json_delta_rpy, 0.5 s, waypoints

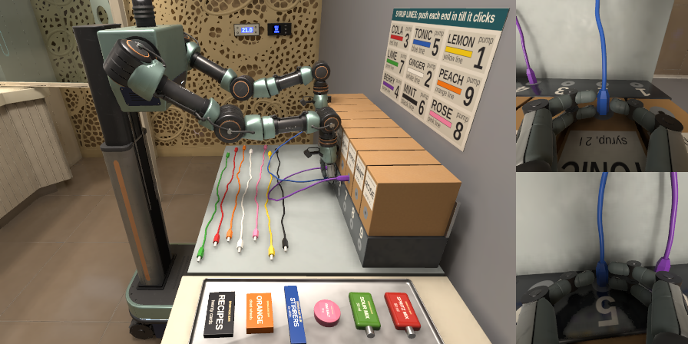R 666 -114 39, 11 9 -99, -4 100 9, 17, tips 0 -18 130, 12 16 131, -12 16 132. L 667 146 140, 6 0 -100, 3 100 0, 17, tips 0 19 130, 12 -15 131, -12 -15 131. Base. Camera 453 -1080 592, -4 88 -47, 100 3 -3

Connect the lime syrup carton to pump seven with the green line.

{"right": {"position": {"x": -63.6, "y": -13.1, "z": 108.4}, "rotation": {"roll": 15.9, "pitch": -6.1, "yaw": -6.7}, "grip": 0.20, "thumb": {"thumb_x": 0.0, "thumb_y": -3.8, "thumb_z": -0.1}, "index": {"index_x": 0.0, "index_y": 4.0, "index_z": -1.0}, "middle": {"middle_x": 0.0, "middle_y": 4.0, "middle_z": -1.0}}, "left": {"position": {"x": -92.0, "y": 30.7, "z": 26.6}, "rotation": {"roll": -20.3, "pitch": -11.5, "yaw": 17.5}, "grip": 0.20, "thumb": {"thumb_x": 0.0, "thumb_y": 3.0, "thumb_z": -0.6}, "index": {"index_x": 0.0, "index_y": -4.8, "index_z": 0.4}, "middle": {"middle_x": 0.0, "middle_y": -4.7, "middle_z": 0.4}}, "base": {"forward": 0.1, "left": 0.0, "turn_left": 0.0}}
